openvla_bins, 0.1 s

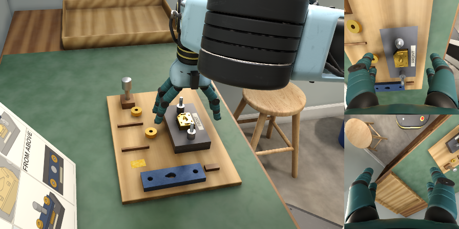R 129 -412 869, -4 78 63, -47 54 -70, 112, tips 19 -66 131, 19 66 131, -19 66 131, -19 -66 131. L 32 -6 746, -5 79 62, 99 -6 15, 112, tips 19 66 131, 19 -66 131, -19 -66 131, -19 66 131. Camera 1334, 4 -78 -63

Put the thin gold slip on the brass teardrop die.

128 128 128 128 128 128 255 128 128 128 128 128 128 128 128 128 128 128 128 127 126 126 127 122 124 210 128 128 128 128 128 128 128 128 128 128 128 128
